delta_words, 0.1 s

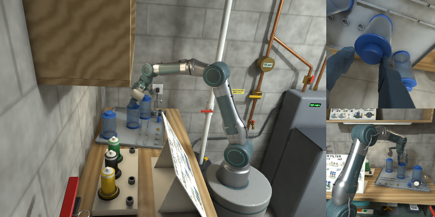R -153 559 1214, -44 90 3, -6 0 -100, 56. Base. Camera 720, 3 42 91, 100 -7 0

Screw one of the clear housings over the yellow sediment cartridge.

R left 1 tipaway 0 close 24 B500500500
